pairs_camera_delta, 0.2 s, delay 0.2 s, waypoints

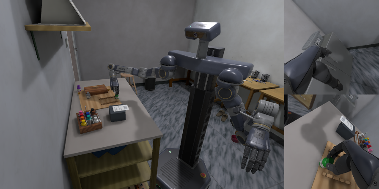R -235 -16 1418, -3 90 44, 32 42 -85, 13, tips 15 32 124, 24 58 126, 6 62 125, -10 40 62, -21 40 56. L 428 270 636, -15 95 28, 57 -15 81, 96, tips 15 12 123, 21 -106 124, 4 -106 125, -13 -107 122, -28 -104 102. Base. Camera 680, 3 -90 -44

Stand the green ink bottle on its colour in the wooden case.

R: position x=-3 y=-16 z=-22 rotation rx=-0.4 ry=+0.1 rz=-0.2 grip=-13 thumb thumb_x=+2 thumb_y=+14 thumb_z=-4 index index_x=-2 index_y=-8 index_z=-3 middle middle_x=+0 middle_y=-6 middle_z=-2 ring ring_x=+0 ring_y=+0 ring_z=-4 little little_x=+0 little_y=+0 little_z=-3 | L: position x=+0 y=+0 z=+0 | base forward=+0 left=-1 turn_left=+0.0
